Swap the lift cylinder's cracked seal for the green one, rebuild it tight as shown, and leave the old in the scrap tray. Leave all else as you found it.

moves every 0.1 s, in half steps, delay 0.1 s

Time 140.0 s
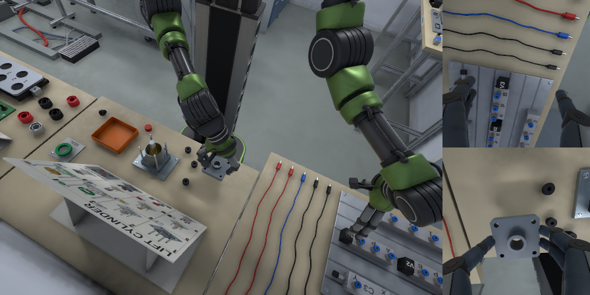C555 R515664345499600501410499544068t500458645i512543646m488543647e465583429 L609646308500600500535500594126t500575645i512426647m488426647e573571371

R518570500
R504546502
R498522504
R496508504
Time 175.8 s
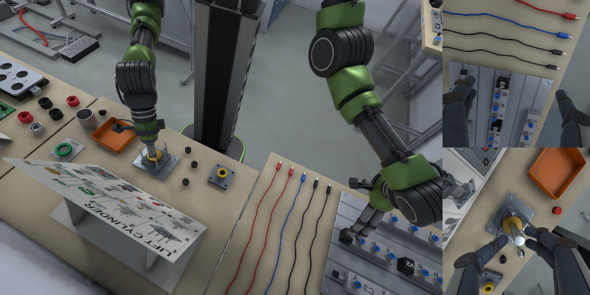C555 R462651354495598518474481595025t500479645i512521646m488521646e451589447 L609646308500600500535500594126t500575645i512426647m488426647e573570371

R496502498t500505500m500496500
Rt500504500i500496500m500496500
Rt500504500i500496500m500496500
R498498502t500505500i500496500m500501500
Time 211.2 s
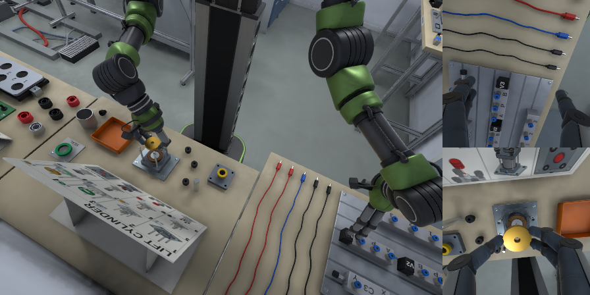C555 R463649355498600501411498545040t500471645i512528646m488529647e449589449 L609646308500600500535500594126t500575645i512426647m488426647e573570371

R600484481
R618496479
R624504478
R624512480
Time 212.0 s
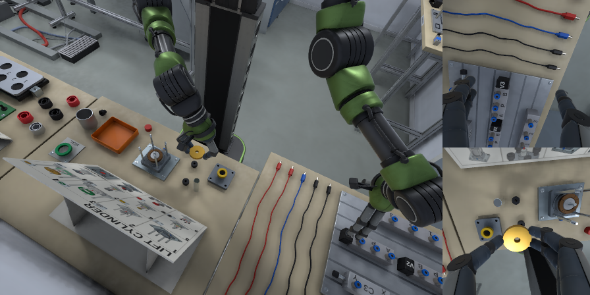C555 R500649348497600502411497545040t500471645i512528646m488529647e459586437 L609646308500600500535500594126t500575645i512426647m488426647e573570371

R598552483
R566554489
R536546494
R512530500
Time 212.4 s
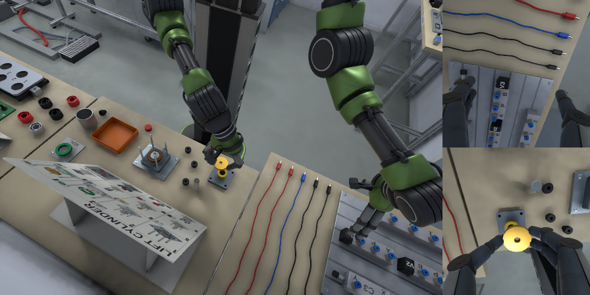C555 R518657344497600502411497545040t500471645i512528646m488529647e467582428 L609646308500600500535500594126t500575645i512426647m488426647e573571371

hold
hold
hold
hold
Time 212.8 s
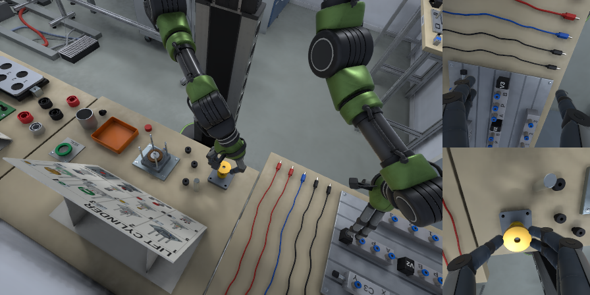C555 R519661344498600501411497545040t500471645i512528646m488529647e468581426 L609646308500600500535500594126t500575645i512426647m488426647e573571371

hold
R498506502
R496516502
R496528502
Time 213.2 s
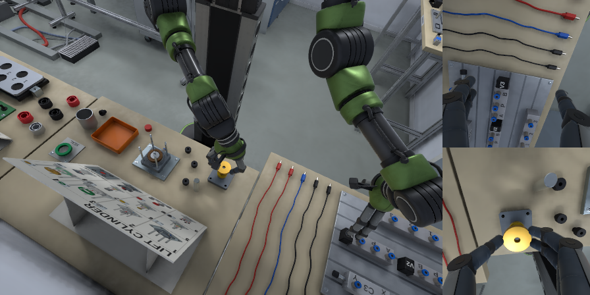C555 R519662344498600501411497545040t500471645i512528646m488529647e468581426 L609646308500600500535500594126t500575645i512426647m488426647e573571371

R498534502
R498530502
R500520502
R500510502
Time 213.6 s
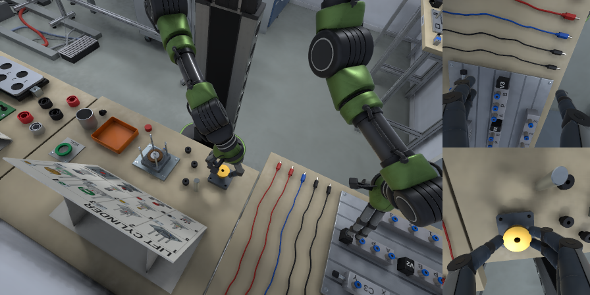C555 R519668344498600502411497545040t500471645i512528646m488529647e469579424 L609646308500600500535500594126t500575645i512426647m488426647e573571371

hold
hold
R498498504
hold
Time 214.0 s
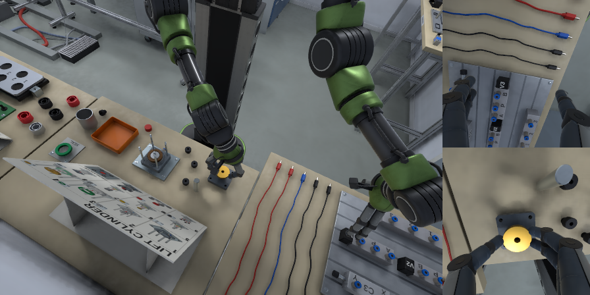C555 R519669344498600501411497545040t500471645i512528646m488529647e470579423 L609646308500600500535500594126t500575645i512426647m488426647e573571371

hold
Rt500505499i500496499m500495499
Rt500501500i500499500m500499500
R498494502t500498500i500502500m500502500
R498492502t500497500i500503500m500503500
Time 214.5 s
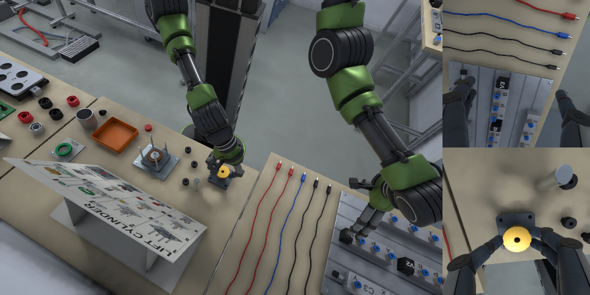C555 R519669344498600501411497545041t500471645i512528646m488529647e470579423 L609646308500600500535500594126t500575645i512426647m488426647e573571371

R498482502t500497500i500504500m500504500
R496470504t500494500i500507500m500506500
R478446508
R454426511t500496500
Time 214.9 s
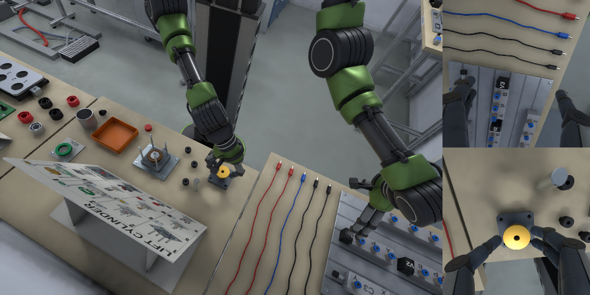C555 R519667344498600501411497545049t500467645i512533646m488533647e469580424 L609646308500600500535500594126t500575645i512426647m488426647e573571371

R422422519m500502500
R396428523
R378440529t500499501
R370450528
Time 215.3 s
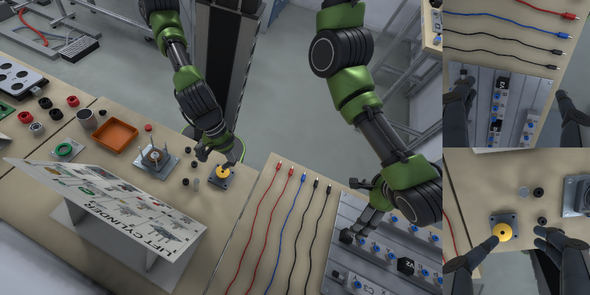C555 R508654346498600501411498545056t500463645i512536646m488537647e462585433 L609646308500600500535500594126t500575645i512426647m488426647e573571371

R364462530
R362470528
R362482530
R366492528
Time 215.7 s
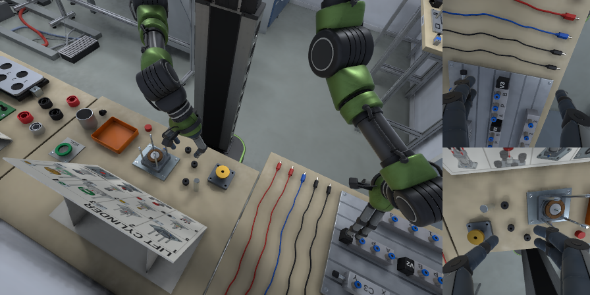C555 R485647351498600501411498545057t500462646i512536646m488537647e454588443 L609646308500600500535500594126t500575645i512426647m488426647e573570371

R386512527
R412530521
R448552513
R474568508
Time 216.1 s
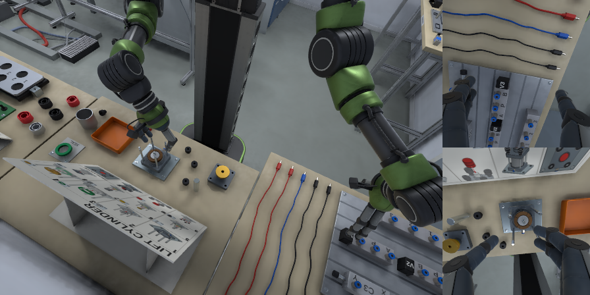C555 R465648355498600501411498545057t500462646i512536646m488537647e450589449 L609646308500600500535500594126t500575645i512426647m488426647e573570371

R492578504
R498578502
R500568502
R498552502
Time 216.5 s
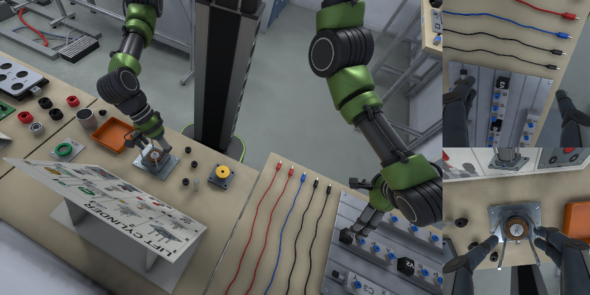C555 R462661355498600502411497545057t500462646i512536646m488537647e449589448 L609646308500600500535500594126t500575645i512426647m488426647e574570371

R498532502
hold
hold
hold
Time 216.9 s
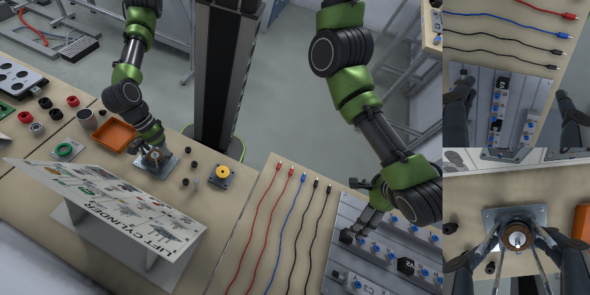C555 R462668355498600502411497545057t500462646i512536646m488537647e449589446 L609646308500600500535500594126t500575645i512426647m488426647e573570371

R500500504t500504500i500496500m500496500
Rt500512500i500488500m500488500
R500500504t500503500i500499500m500499500
Rt500505499i500496500m500496500
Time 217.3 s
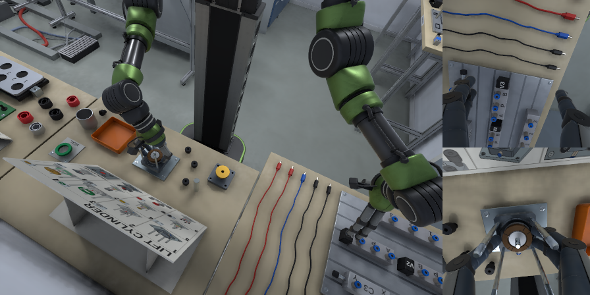C555 R462668355498600501411497545045t500469646i512530647m488531647e449589446 L609646308500600500535500594126t500575645i512426647m488426647e573570371

Rt500508498i500494499m500494499
Rt500512497i500490498m500489498
hold
R498494502t500511497i500491498m500490498
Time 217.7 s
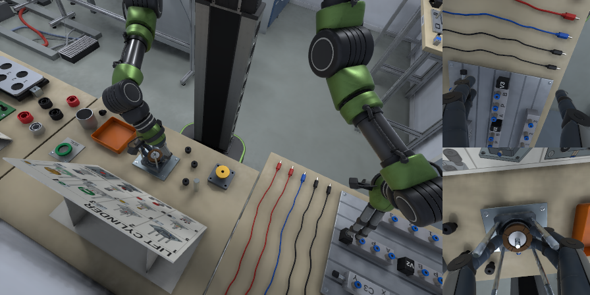C555 R462668355498600501411497545042t500471645i512529646m488530647e449589446 L609646308500600500535500594126t500575645i512426647m488426647e573570371

R498476502
R498456504
R500436504
R500424502
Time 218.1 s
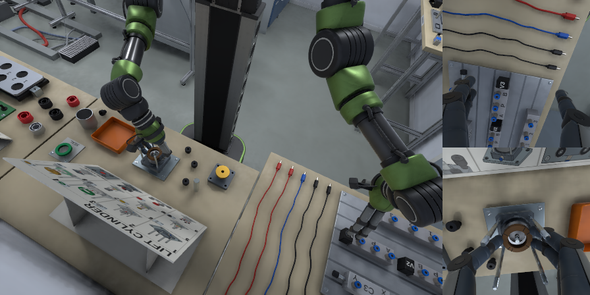C555 R462664355498600501411498545042t500471645i512529646m488530647e449589447 L609646308500600500535500594126t500575645i512426647m488426647e573570371

R500418502
R496420504500498500500
R486434512500490500500
R468452522500478500500
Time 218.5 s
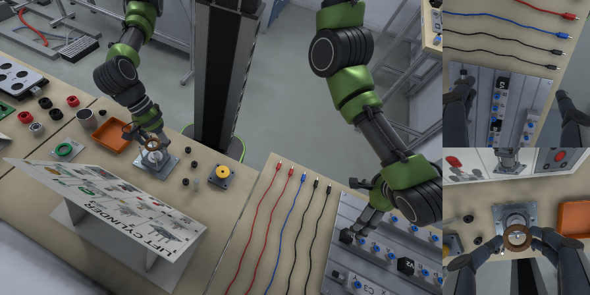C555 R462650356498600501410498544042t500471645i512529646m488530647e449589449 L609646308500600500535500594126t500575645i512426647m488426647e573570371

R438474539500468500500
R411490555502460500500
R391506569502458500500
R385522573502458500500
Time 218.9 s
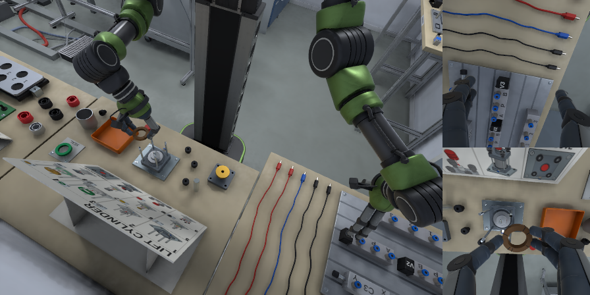C555 R451646362498600500404498526042t500471645i512529646m488530647e448590452 L609646308500600500535500594126t500575645i512426647m488426647e573570371

R385538573500458500500
R391552569500458502500
R405570561500460502500
R421584551502464502500
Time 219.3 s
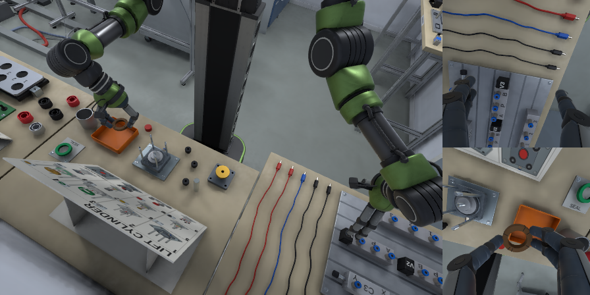C555 R432652374498600499400498502042t500471645i512529646m488530647e446590455 L609646308500600500535500594126t500575645i512426647m488426647e574570371

R448580535502472500500
R472566522502482500500
R488538510500490502500
R496518504
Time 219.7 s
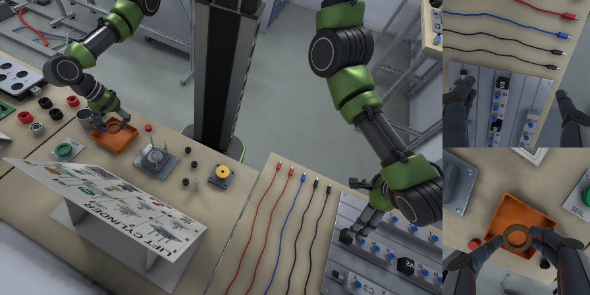C555 R424665379498600500401498486042t500471645i512529646m488530647e444590453 L609646308500600500535500594126t500575645i512426647m488426647e574570371

hold
R500500502500500500500
hold
hold
R496510504
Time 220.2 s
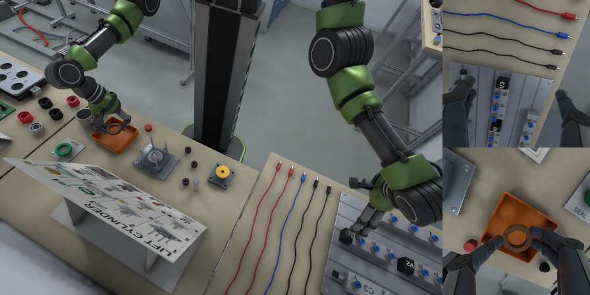C555 R424667379497600500401497485042t500471645i512529646m488530647e444590453 L609646308500600500535500594126t500575645i512426647m488426647e574570371

R494522504
R494538504
R496546502
R498540502
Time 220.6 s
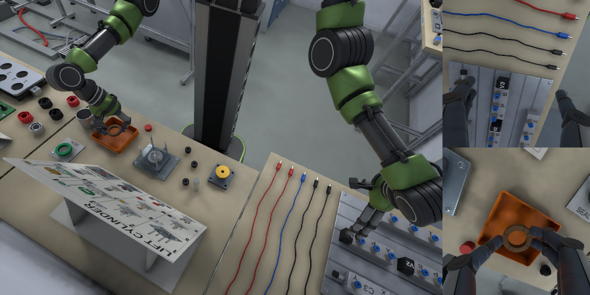C555 R423670379498600500401498485042t500471645i512529646m488530647e443590452 L609646308500600500535500594126t500575645i512426647m488426647e574570371

R498528502
hold
hold
hold
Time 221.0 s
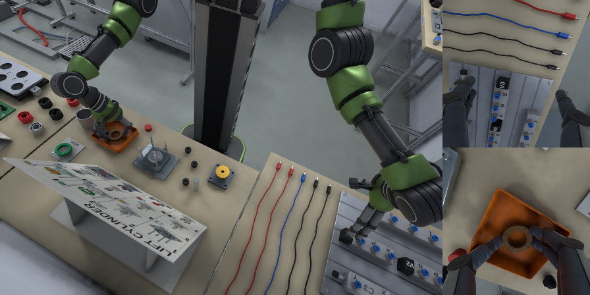C555 R423676379498600500401498485042t500471645i512529646m488530647e443589450 L609646308500600500535500594126t500575645i512426647m488426647e574570371

Rt500507499i500493499m500492499
Rt500502500i500498500m500497500
R500496502t500499500i500501500m500501500
R500494502t500498500i500502500m500502500
R500484502t500497500i500503500m500503500
R498472502500502500500t500496500i500504500m500504500
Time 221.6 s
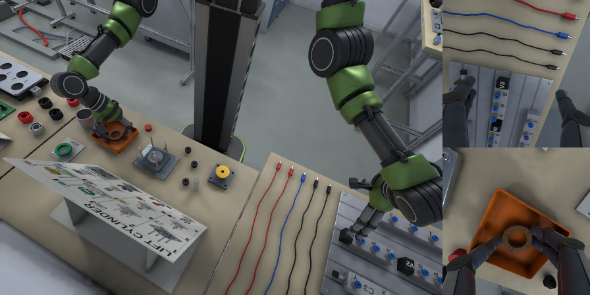C555 R423675379497600500401497485045t500469645i512531647m488532647e443589450 L609646308500600500535500594126t500575645i512426647m488426647e574570371

R486458496500510500500t500494500i500505500m500505500
R470446488500522500500
R444448473500532500500
R420456461500538500500
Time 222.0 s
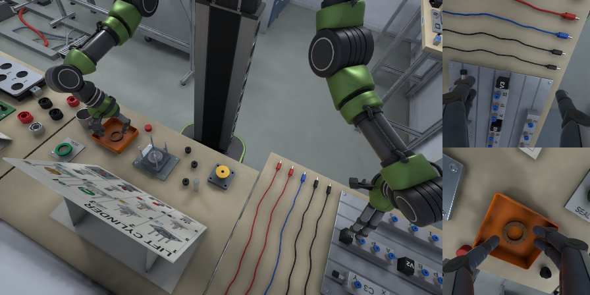C555 R421669378497600500401497490055t500463645i512536647m488536647e443589451 L609646308500600500535500594126t500575645i512426647m488426647e574570371

R403470451500540500500
R395482445500542500500
R393494445500542500500
R395504447500542500500
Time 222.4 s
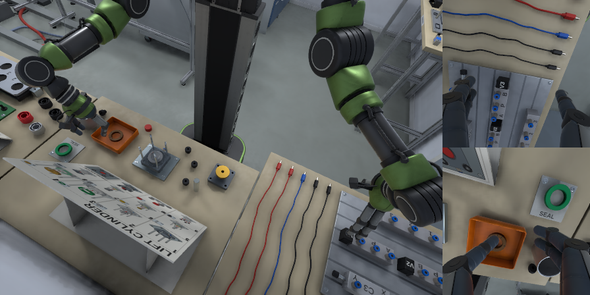C555 R406663370498600501401498514057t500463645i512536647m488537647e436587443 L609646308500600500535500594126t500575645i512426647m488426647e574570371

R407514453498540500500
R422522463498536500500
R450528477498528502500
R472526490500520502500
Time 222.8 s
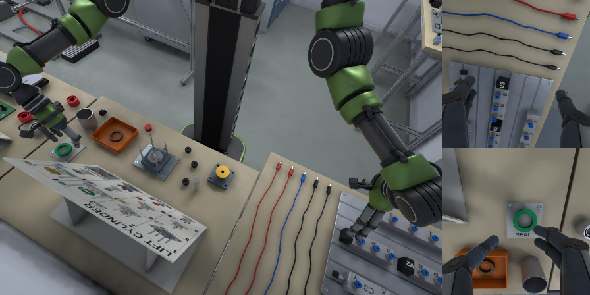C555 R390665361499600501407498537057t500463645i512536647m488537647e425581432 L609646308500600500535500594126t500575645i512426647m488426647e574570371

R490518498
R498508500
hold
hold
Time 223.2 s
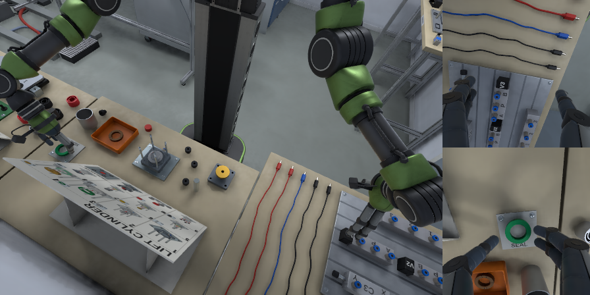C555 R386669360498600502411497545057t500463645i512536647m488537647e422579429 L609646308500600500535500594126t500575645i512426647m488426647e574570371

hold
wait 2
R496506502
R492512502
R492522502498500500500
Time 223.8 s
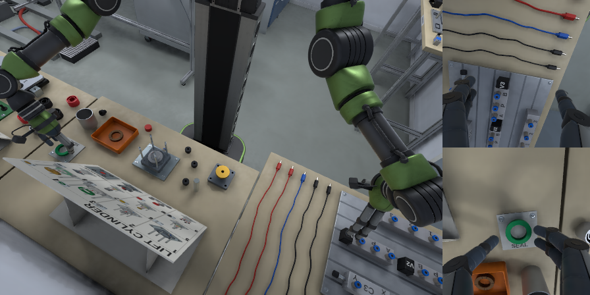C555 R386669360498600502411497545057t500463645i512536647m488537647e421579429 L609646308500600500535500594126t500575645i512426647m488426647e574570371

R496528504
R498522504
hold
hold
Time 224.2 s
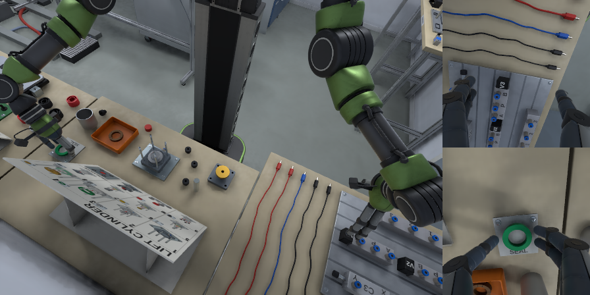C555 R385674360498600501411498545057t500463645i512536647m488537647e419577427 L609646308500600500535500594126t500575645i512426647m488426647e574570371

hold
R502500502t500504500i500496500m500495499
R502502502t500512500i500488500m500488499
Rt500505500i500496500m500496500
Rt500504500i500497500m500497500
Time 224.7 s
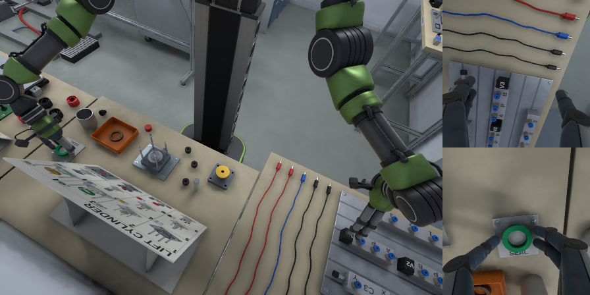C555 R385674360498600501411498545048t500467645i512532647m488533646e419577427 L609646308500600500535500594126t500575645i512426647m488426647e574570371

Rt500506499i500495499m500495499
Rt500510497i500492498m500492498
Rm500492498
R500496502t500511497i500491498m500490498
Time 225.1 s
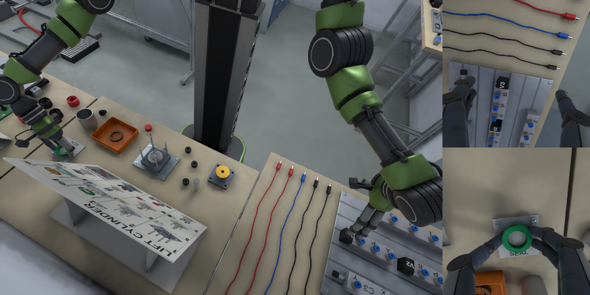C555 R385674360498600501411498545042t500470645i512529646m488530646e419577426 L609646308500600500535500594126t500575645i512426647m488426647e574570371

R500490502t500510498
R502482502
R512458502
R528432500
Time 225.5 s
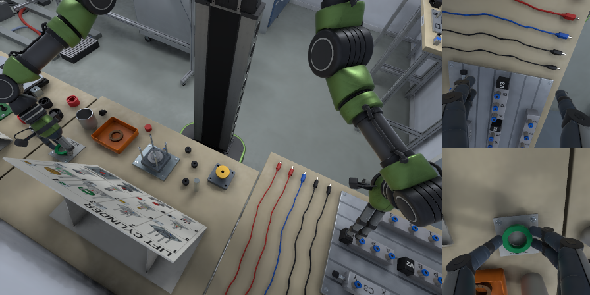C555 R386673360498600501411498545042t500470645i512529646m488530646e419578427 L609646308500600500535500594126t500575645i512426647m488426647e574570371

R558416501
R588414499
R612424497
R624434496
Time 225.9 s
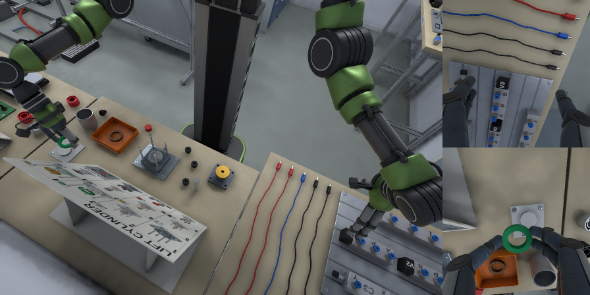C555 R396659359497600501411497545042t500470645i512529646m488530646e428583435 L609646308500600500535500594126t500575645i512426647m488426647e574570371

R630446496
R632454496
R634462496
R636468496
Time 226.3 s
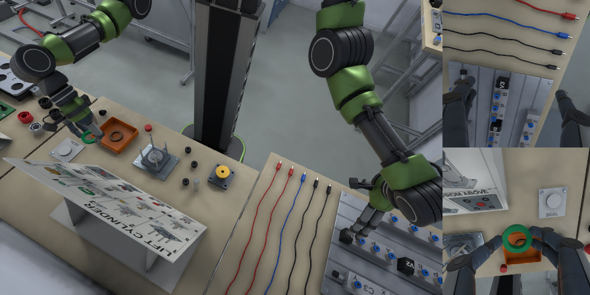C555 R418650358497600501411497545042t500470645i512529646m488530646e439588443 L609646308500600500535500594126t500575645i512426647m488426647e574570371

R638474496
R638478496
R638484496
R632492494
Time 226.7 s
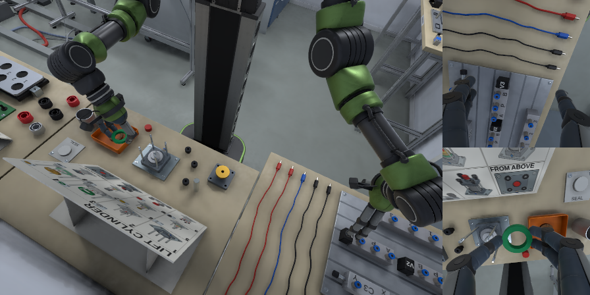C555 R442646357497600501411497545042t500470645i512529646m488530646e446589448 L609646308500600500535500594126t500575645i512426647m488426647e574570371

R612506497
R586518499
R550540501
R522558500
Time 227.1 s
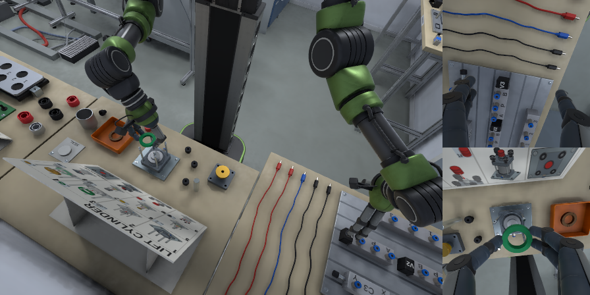C555 R461647355497600501411497545042t500470645i512529646m488530646e449589450 L609646308500600500535500594126t500575645i512426647m488426647e573570371

R506572502
R500576502
R500568504
R498552504
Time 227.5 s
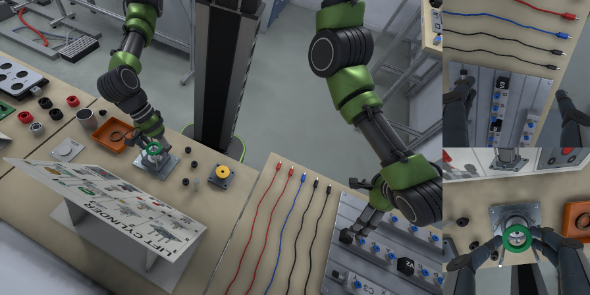C555 R462659355498600501411497545042t500470645i512529646m488530646e449589448 L609646308500600500535500594126t500575645i512426647m488426647e573570371

R498530504
R498514502
hold
hold
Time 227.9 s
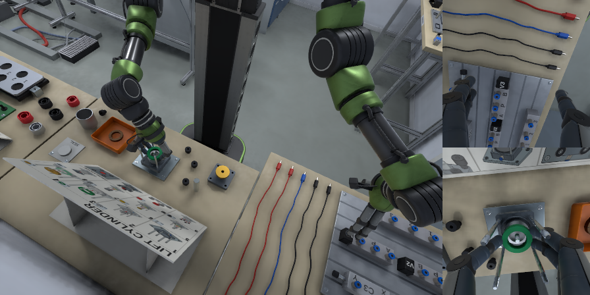C555 R462665355498600501411498545042t500470645i512529646m488530646e449589447 L609646308500600500535500594126t500575645i512426647m488426647e573570371

hold
R498500502
R498502502
R498506502
R498510502
R498512502
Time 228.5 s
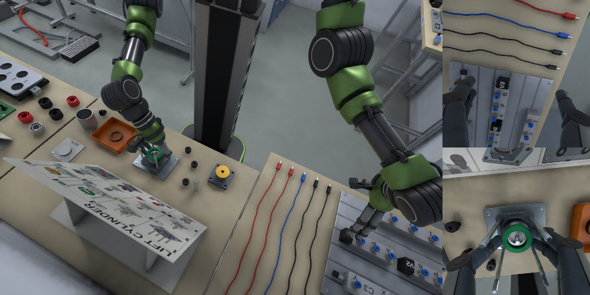C555 R462666355498600501411498545042t500470645i512529646m488530646e449589447 L609646308500600500535500594126t500575645i512426647m488426647e573570371

R498512502
R500510502
R500510502
hold
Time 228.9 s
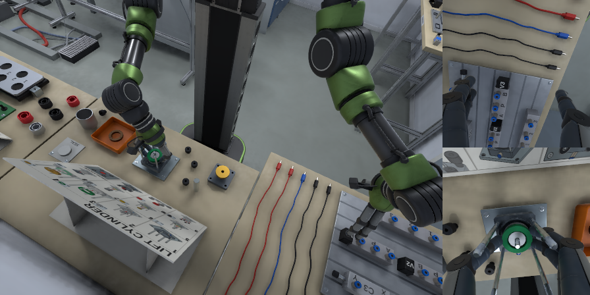C555 R462668355498600501411498545042t500470645i512529646m488530646e449589446 L609646308500600500535500594126t500575645i512426647m488426647e573570371

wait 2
R498498504t500507499i500494499m500493499
Rt500503500i500498500m500498500
R498496504t500499500i500501500m500501500
R500492502t500498500i500502500m500502500
R500476502t500497500i500503500m500503500
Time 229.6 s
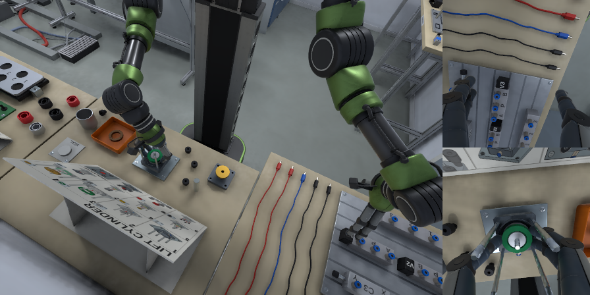C555 R462668355498600501411498545044t500469645i512530647m488531646e449589446 L609646308500600500535500594126t500575645i512426647m488426647e573570371

R500458502t500496500i500504500m500504500
R498442504t500495500i500505500m500504500
R498430502
R498424502i500503500m500502500
